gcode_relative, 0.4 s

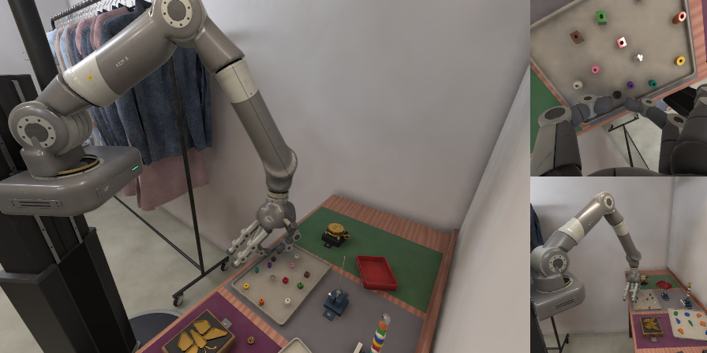R 576 33 912, -5 -12 -99, -91 -41 9, 17, tips 0 -21 158, 30 124 157, 0 19 160, -30 124 157. Base. Camera 588 -534 1431, -6 90 -42, 100 6 0

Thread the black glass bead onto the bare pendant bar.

G91 G1 X-0.3 Y-1.1 Z-12.3 A0.0 B0.0 C0.0 S16.7
